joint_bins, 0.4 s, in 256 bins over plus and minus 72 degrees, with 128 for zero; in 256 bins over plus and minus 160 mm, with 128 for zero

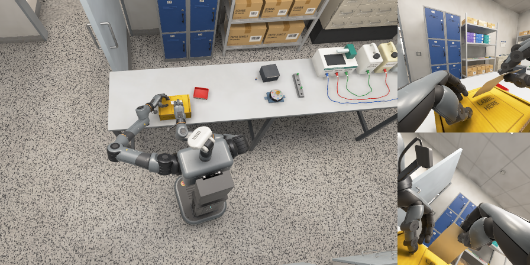R joints 22 10 -61 106 -70 -82 74, 519 38 1084, 85 -17 -50, 49 -8 87, 0, tips 17 40 123, 24 53 125, 6 53 124, -13 42 57. L joints 59 76 -85 107 19 11 99, 588 94 1010, -2 -69 -72, -88 35 -32, 25, tips 17 -26 124, 25 -68 124, 6 -68 124, -13 -40 67. Torso joints 688. Base. Camera -316 195 2639, 35 -14 -93, -30 -95 3

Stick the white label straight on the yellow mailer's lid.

131 127 133 126 132 131 126 0 128 128 128 128 128 128 128 128 128 128 128 128 128 128 128 128 128 128 128 103 128 128 128 128 128 128 128 128 128 128 128 128 128 128 128 128
